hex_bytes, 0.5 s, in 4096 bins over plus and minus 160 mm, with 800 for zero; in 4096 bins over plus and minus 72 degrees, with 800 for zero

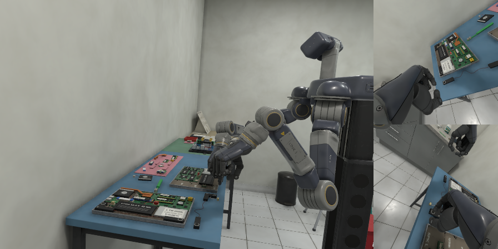R 163 339 1018, 1 100 1, -31 1 -95, 7, tips 15 31 124, 16 62 125, 6 44 74, -10 40 66, -21 39 59. L 134 254 762, 0 100 1, 100 0 2, 4, tips 18 -34 107, 18 -61 108, 7 -44 74, -10 -40 66, -21 -39 59. Base. Camera 404, 1 11 99, 100 -7 0

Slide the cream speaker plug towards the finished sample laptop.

841A5C8A87FE803731EC78008008008008008008008008008008008008008008008028037FE800800800F68800800800800800800800800800800800800800800800800800800
